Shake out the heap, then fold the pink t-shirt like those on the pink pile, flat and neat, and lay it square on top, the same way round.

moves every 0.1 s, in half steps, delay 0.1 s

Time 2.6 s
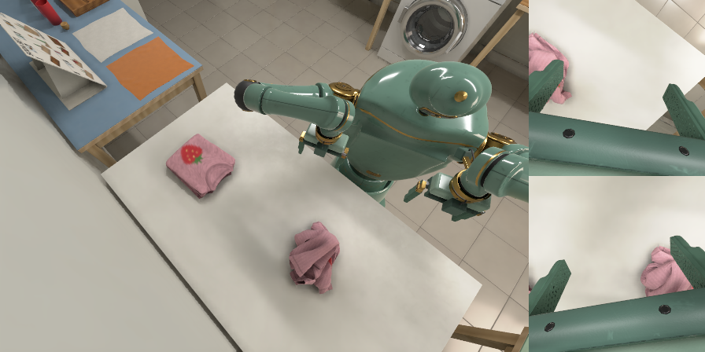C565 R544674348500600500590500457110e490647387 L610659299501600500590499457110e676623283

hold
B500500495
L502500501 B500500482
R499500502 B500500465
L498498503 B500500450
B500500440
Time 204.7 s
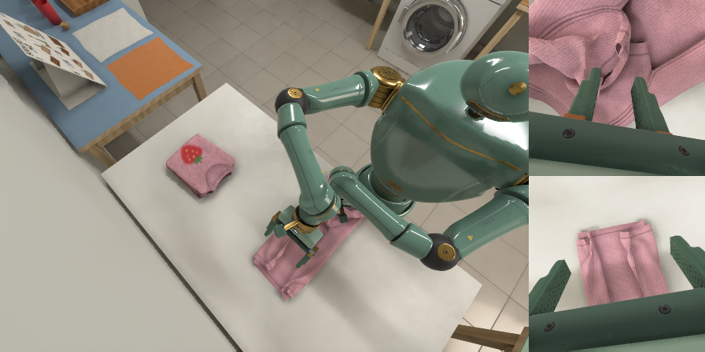C565 R513680279465587465430500571110e521636368 L559720319503600496401504515034e611665274

hold
hold
R496498505 L504488498499506502506
R487500510 L509476494498512506519
R480500517 L513462492496518509500
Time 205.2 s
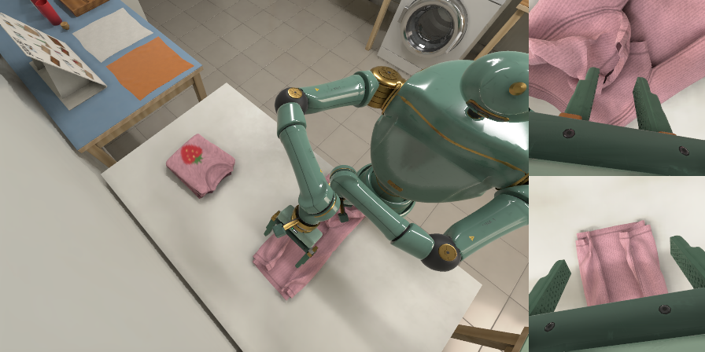C565 R511680280465587465430500571110e520637370 L560718319501600495402502520053e611664272

R476498522 L516450489494522511514
R472498524 L518446489495524514500
R472498524 L518446489495524514513
R472500524 L518446489493524512500
R472498524 L518446489494524511513e515468476
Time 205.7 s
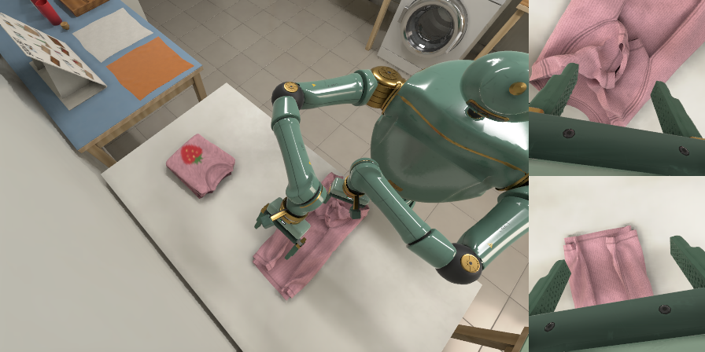C565 R505680285465587465430500571110e519637375 L564705316489599492408493539080e615656266

R472498524 L517446490494526511500e518472476
R473498523 L517448490494524511507
R478500519 L516458492494518511500
R485500514 L512470494495514506500
R492498507 L505484496
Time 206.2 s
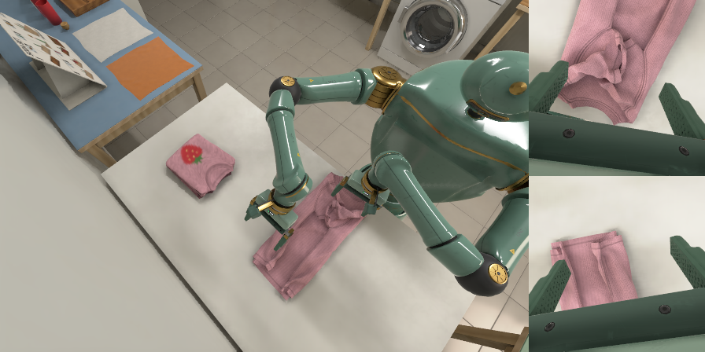C565 R498680291465587465430500571110e517638381 L568693313477597490419486557100e619648259

R498498503499500502500 L502494501500502500500
hold
hold
L500500503500506500497
L499500504500514497490
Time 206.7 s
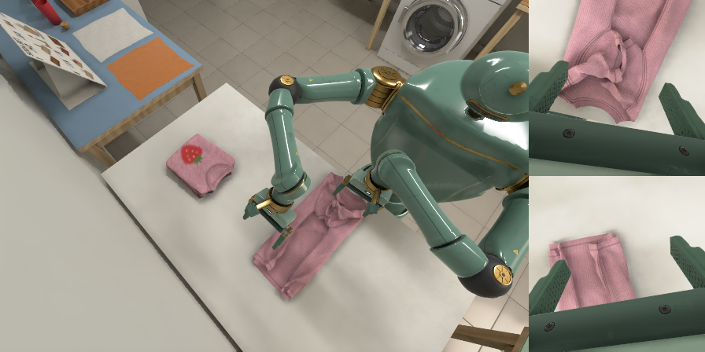C565 R497680291464586465430500571110e517638382 L569691313476597491421486560097e620646259

L498500509498522496495
L499502512498530496500
L499504512496532495496
L497506510498532493491
L497508510498532493500
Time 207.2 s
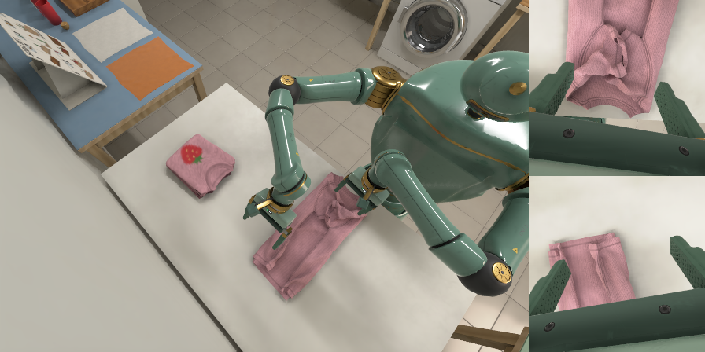C565 R497680291464586465430500571110e517638382 L568692316479598494437491577083e619646259

L499508512499532494496
L500508510499530494500
L498510509498530496495
L498512509496532495500
L498514509498532493496
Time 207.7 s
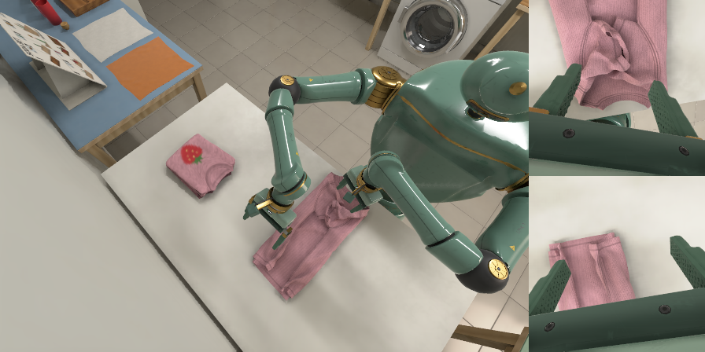C565 R497680291464586465430500571110e517638382 L567695318484599498465496594074e618645261

L500516510499532494500
L501516508498530496495
L500518507496530495500
L500518507498532493495
L500520507499532494500
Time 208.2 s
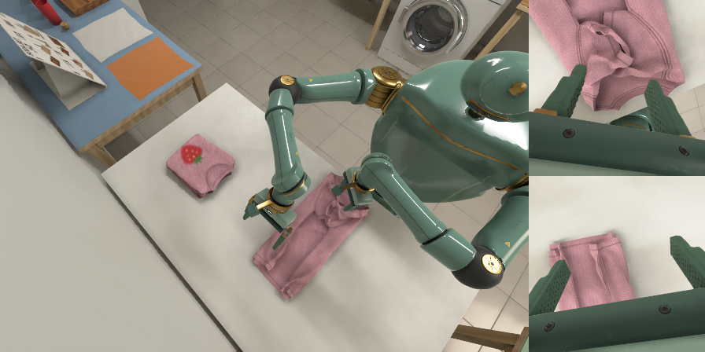C565 R497680291464586465430500571110e517638382 L567700320490599500494499600060e616646263

L500520507498532496496
L500522507496532495500
L501524506496530495495
L501524506499530494500
L501524506499532494496
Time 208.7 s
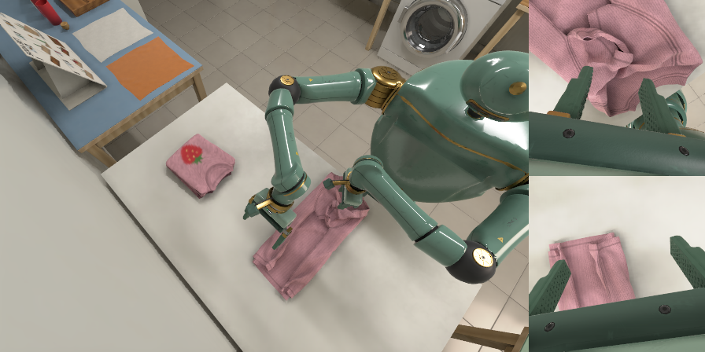C565 R497680291464586465430500571110e517638382 L567707322495600501524500597051e614647266

L499526504498532496500
L501528506496530495500
L499532504498526496500
L500540503500522497497
L500554503500518500500e496538505
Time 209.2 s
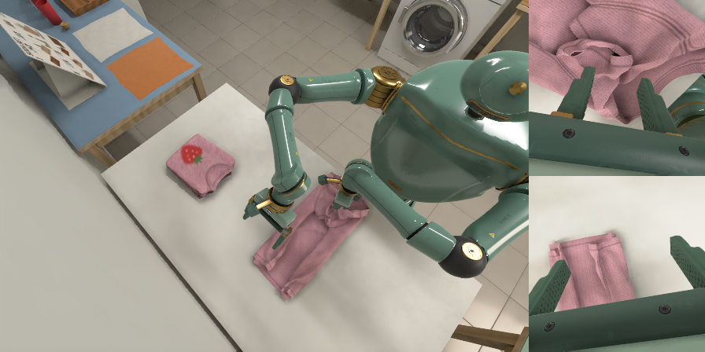C565 R497680291464586465430500571110e517638382 L566714323500600500547500588044e612649269

L499564504500516500500
L498554503500512500500
L499538502499510502500
L502520501
hold
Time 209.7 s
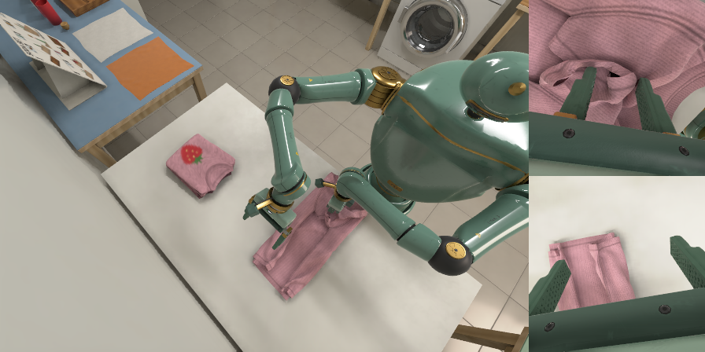C565 R497680291464586465430500571110e517638382 L566728324500600500558500582044e611657270

hold
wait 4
L502500501500500500490
L503500502500500500490
L503498502500500500490
L502498504500500500490
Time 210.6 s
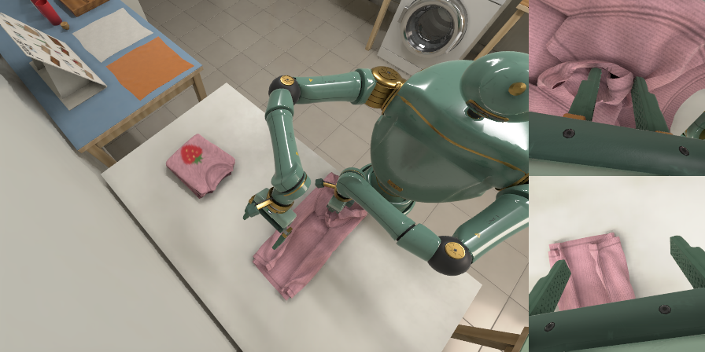C565 R497680291464586465430500571110e517639382 L566728324500600500558500582026e611658270

L504498505500500500490
L504498505500500500490
L503496502500500500492
L503498502500500500493
hold
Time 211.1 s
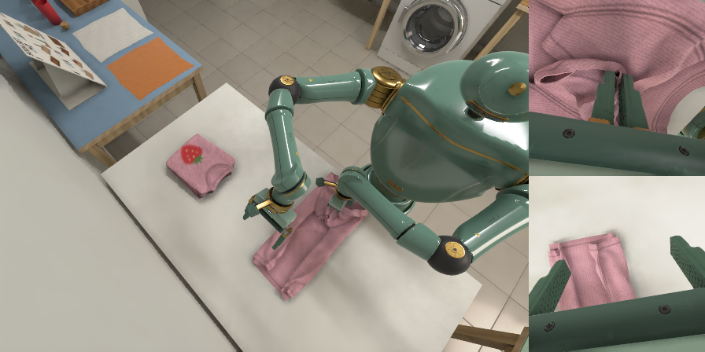C565 R497680291464586465430500571110e517638382 L567728325500600500558500582005e611658271

L502500501500500500495
hold
hold
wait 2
L499492504500498500500
L498484509500494500500
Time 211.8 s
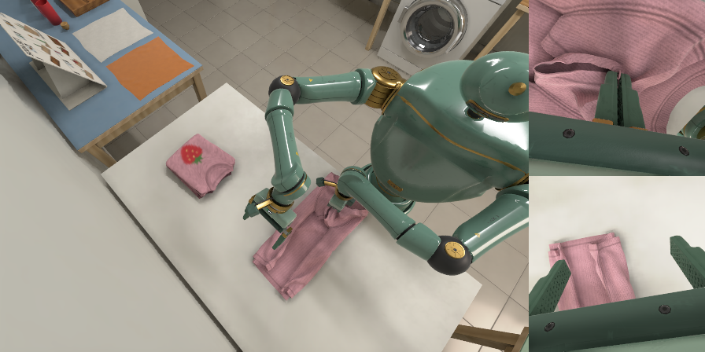C565 R497680291464586465430500571110e517639382 L567728325500600500557500582002e611658271

L495480514502488501500
L494478515502486501500
L492484517500486500500
L492490517500484500500
L490496517500482500500
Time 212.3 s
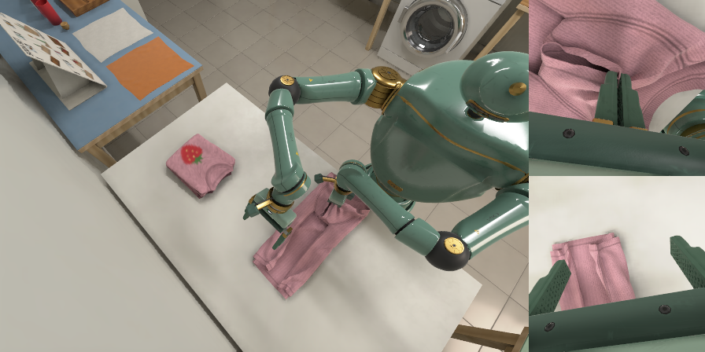C565 R497680291464586465430500571110e517638382 L565723329500600500546500589002e609656274

L490502517500482500500
L488510516500482500500
L488514516500484500500
L490514513500486500500
L493512510502490501500
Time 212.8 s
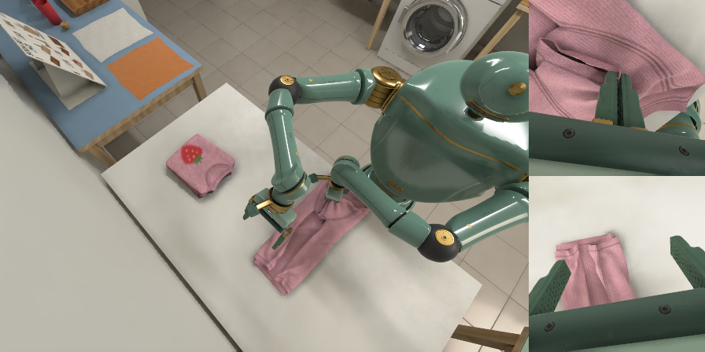C565 R497680291464586465430500571110e517638382 L562725333500600500533500594002e607658278

L496508505
L500502503500498500500
hold
hold
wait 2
L500502500
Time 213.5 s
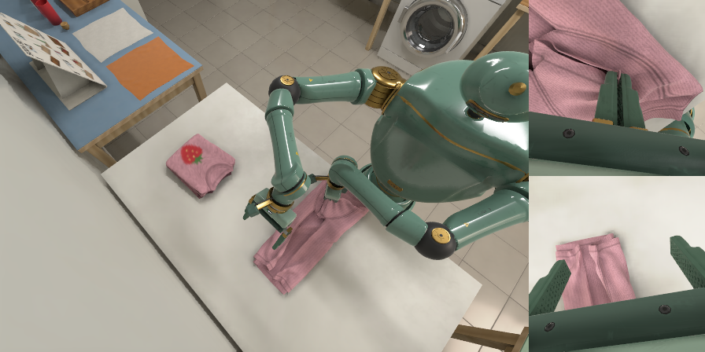C565 R497680291464586465430500571110e517639382 L561727334500600500530500595002e607660280

L500504500500500500514
L500504503500500500510
L500502503500500500508
L500500500
L501496498500500500505
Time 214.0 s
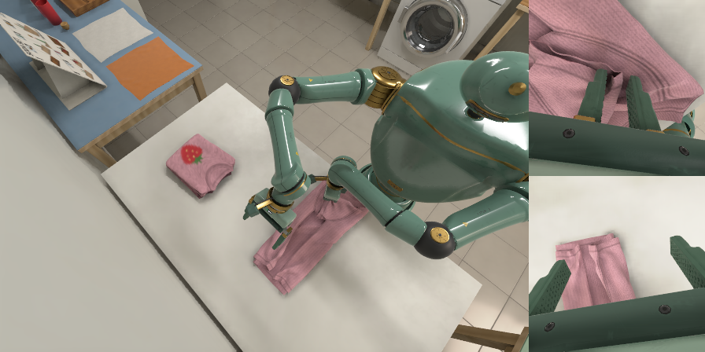C565 R497680291464586465430500571110e517639382 L561728334500600500530500595024e607660280

L502490501
L502486501
hold
hold
hold
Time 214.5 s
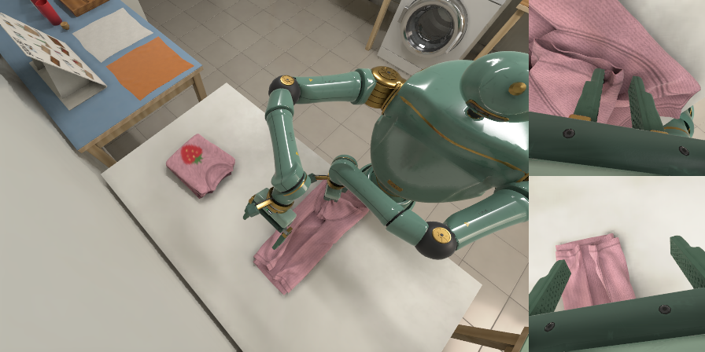C565 R497680291464586465430500571110e517638382 L561726334500600500530500595028e607659280

hold
L502478501500500500505
L502454501499500502514
L503436500499496502500
L503426500500490503507
L502426494499480504500
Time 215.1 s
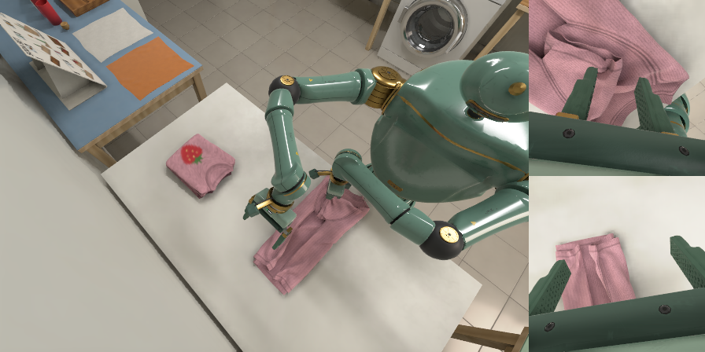C565 R497680291464586465430500571110e517639382 L561713334498600500526500596049e607651278

L501432488498472506507e507468488
L499436484498468506500
L500436480498468506506
L500438473498468506500
L501440468498468506507
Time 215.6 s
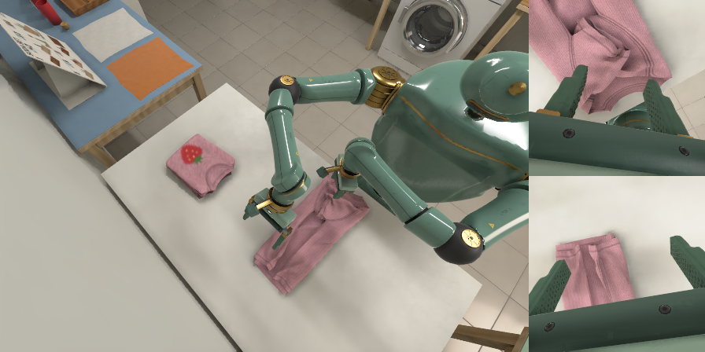C565 R497680291464586465430500571110e517638382 L561697329493600498501502600062e609644275

L499442462498468506500
L498444459498468509507
L499446452498468509500
L499450447498468506507
L499454442498468506500
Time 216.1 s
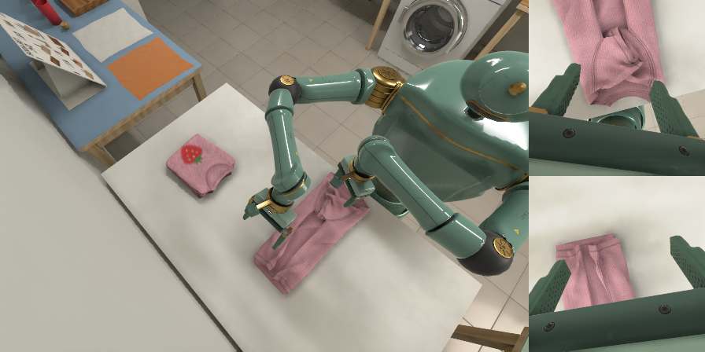C565 R497680291464586464430500571110e517638382 L561681316487599493467503595083e616633267

L497460438498468506507
L497464433497468508500
L498468429497468508506
L498474422497468508500
L497480420498470506504e530496470
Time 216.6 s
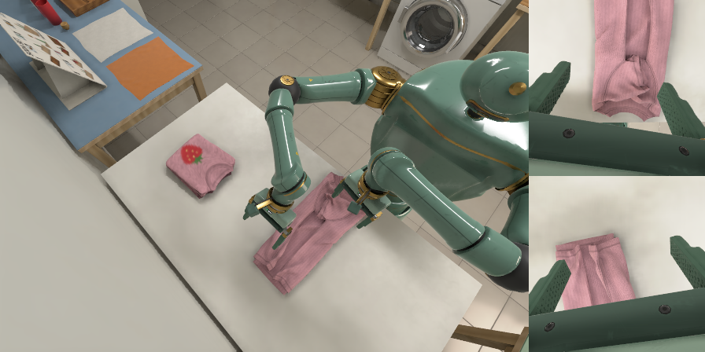C565 R497680291464586464430500571110e517638382 L560672297483598486440501580096e624627260

L497486433498474506500e522502477
L499492452499482504500
L501496476499490502500
hold
hold
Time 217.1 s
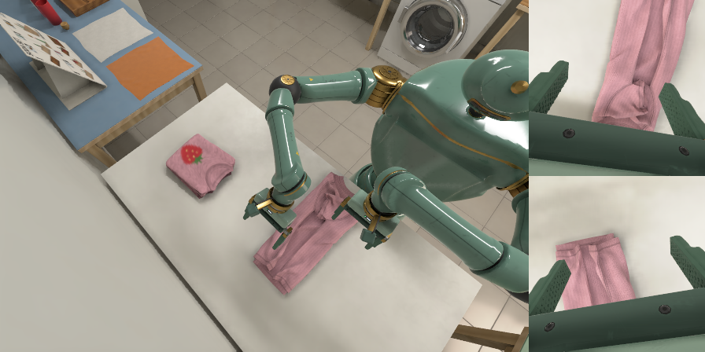C565 R497680291464586465430500571110e517638382 L560670286483597483429500571100e628628256

hold
L502498501
hold
B499498500
B495490500
B490480500
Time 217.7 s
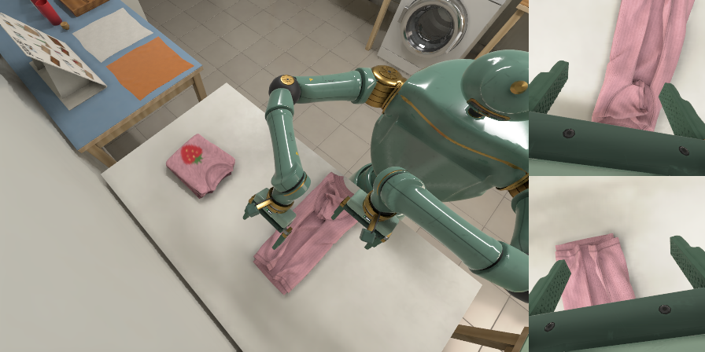C565 R497680292464586465430500571110e517638382 L559670287483597483429500571100e627628256

R500498507500500500500 B486471500
B484465500
B483463500
B483464500
B485468500
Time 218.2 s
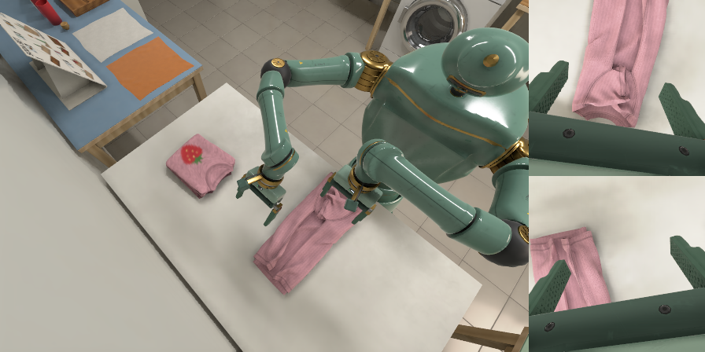C565 R490680310464587465430500571110e511638398 L553670305483597483430500571100e622628272

B488476500
B493486500
hold
hold
hold
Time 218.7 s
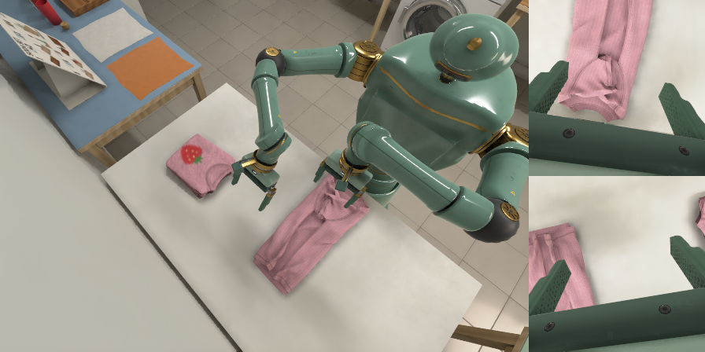C565 R487680319464587465430500571110e507638409 L550670314483597483429500571100e618628284

hold
hold
hold
hold
R503504492500498500495 L495508486499502502496
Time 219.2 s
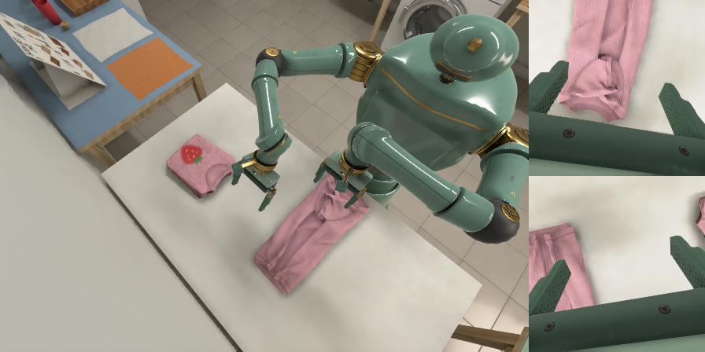C565 R487680319464587465430500571110e507638409 L550670314483597483429500571100e618628284

R505512484500494500486 L488518469498506503488
R506520472500492500500 L481528448496508505500
R509524464501490498491 L476536435495510506492
R511526461501488498500 L472540430495512506500
R511526461500488500492 L471540429496512509493
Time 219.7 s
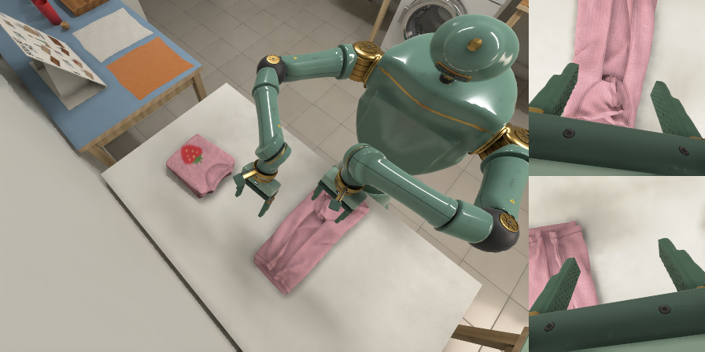C565 R489686311468587463424500565087e508641403 L545678300478596482435500576080e621634279

R509526462500488500500 L472540430496510509500
R509526462500488500491 L474540431494510508492
R509526462500488500500 L472540430494512508500
R510526463500488500490 L472540430494512508492
R510526463500488500500 L472540430496512509500
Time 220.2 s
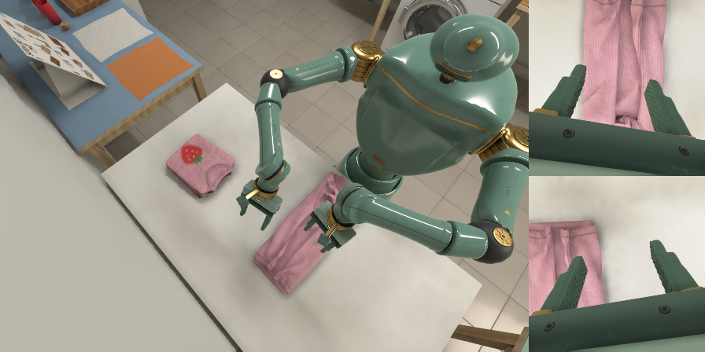C565 R491692302472588461418500557060e510645395 L538689283470593480443499582057e623641275

R509526462500488500491 L472540430496510509492
R509526462501490498500 L472538430494510508500
R510526463500490500491 L471538431494512508493
R510526463500488500500 L471538431494512508500
R509524464500488500496 L473538433496510509496
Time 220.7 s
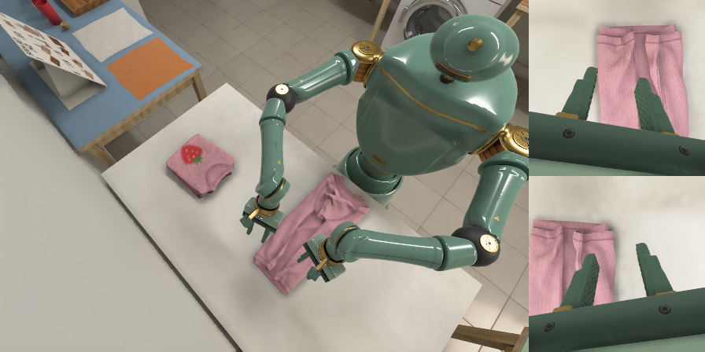C565 R493700291477588459412500548042e515650386 L531700263462591480453499588042e623651275

R507520470500490500500 L478532446497508508500
R506514479500494500500 L483522462496506505500
R504504491 L492508481
L498500496498502503500
R502498501
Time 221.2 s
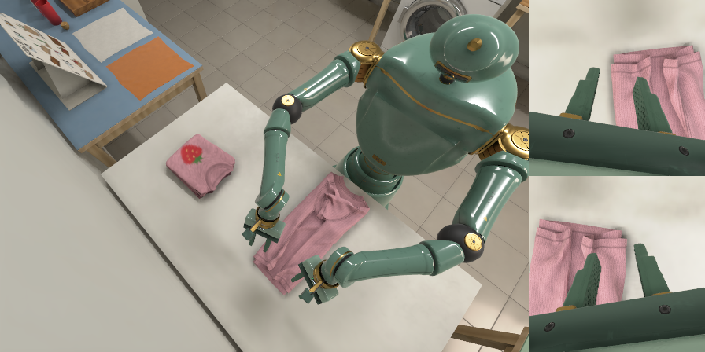C565 R494704285480588458410500543038e519653378 L526706252458589481458500591038e620656278

hold
hold
hold
R500498503 L499498502
L498496503
hold
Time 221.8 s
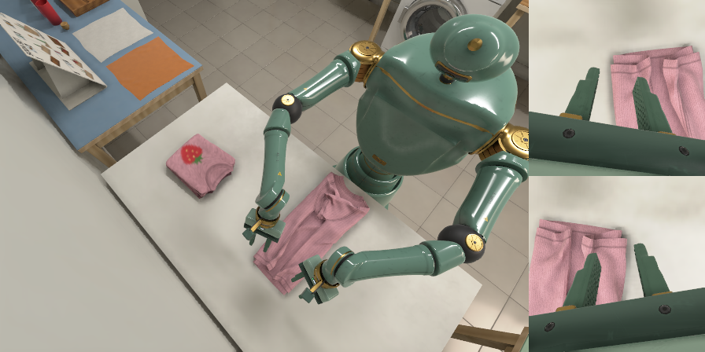C565 R494704285480588458410500543038e519653379 L526706253457588480458500591038e620657277

hold
hold
R498510496500498500500 L497510500502500501500
R496522492500498497500 L491524498504502501500
R495538486498498496500 L487538498504502501500
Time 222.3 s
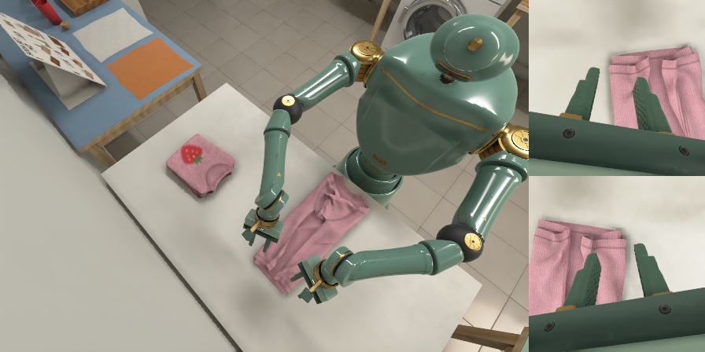C565 R494707284481588457409501542038e520655377 L525709253457588482459498591038e619658279

R495546484496496495500 L485546496506502502500
R498550486496496495500 L487552498506504502500
R500550490496496495500 L488552499503504502500
R500552493 L492552501
R501552496 L496552502502500501500
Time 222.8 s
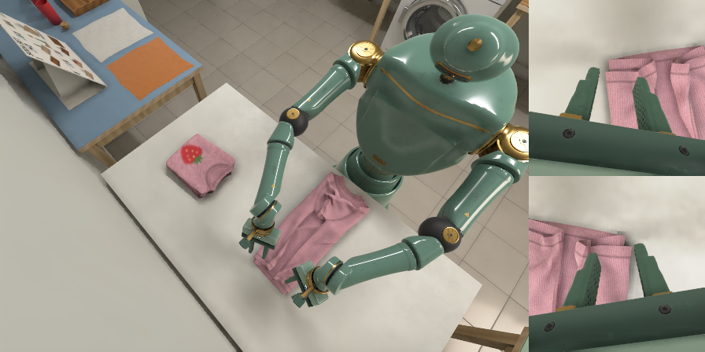C565 R493719281487588455408506539038e525662373 L522721252455588487461494592038e614664284

R501542498 L499542502
R500530500 L500530500
R499514502 L500514500
hold
hold
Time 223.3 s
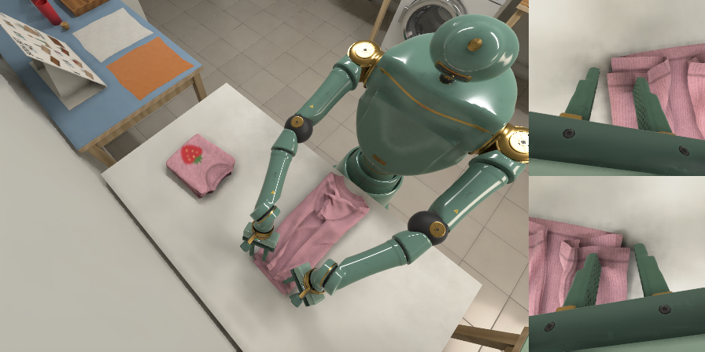C565 R493728280486588455408506539038e529667370 L521730252455588487461493592038e610668289

hold
R502500501
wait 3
L502500501
R502500501 L502502501
R502502501 L502504501
R500504500 L500504500
L500504500
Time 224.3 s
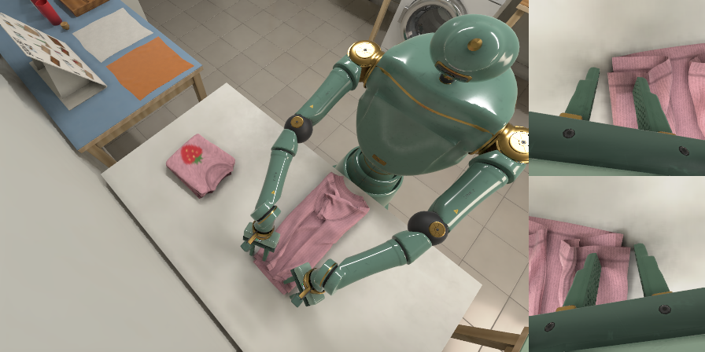C565 R493728280486588455408506539038e529668370 L521731252455588487461493592038e610669290

R503502500
R502502501 L500502503
R502502501 L500504503
R502502501 L502504501
L502504501
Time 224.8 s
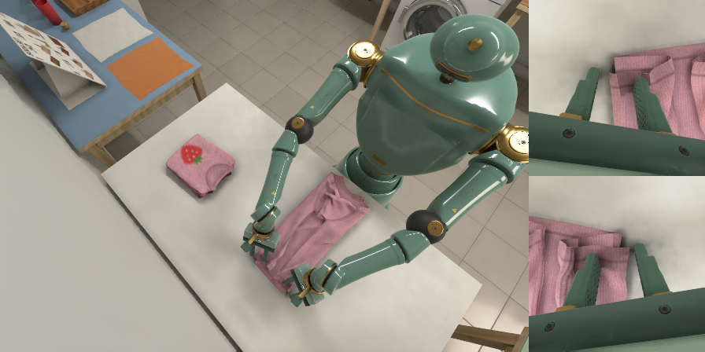C565 R493729280486588455408506539038e530668370 L521732252455588487461493592038e610669290

R500502500
hold
hold
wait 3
R500502500
R500504500
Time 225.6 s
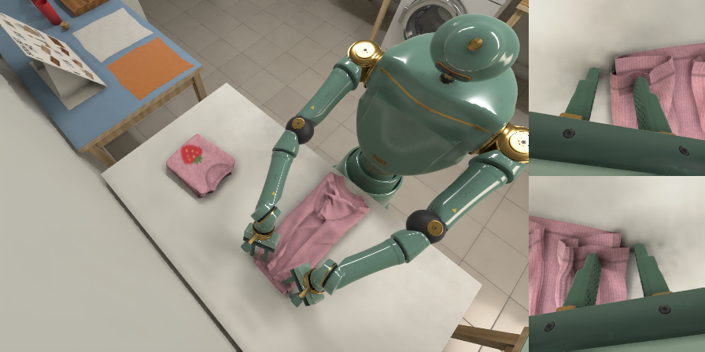C565 R493730280487588454408506539038e530668370 L521732252455588487461493592038e610669291

L500504500
hold
R500504500500500500494 L502504501498500499493
L502504501
R503504500502500501493 L500504503500500500489
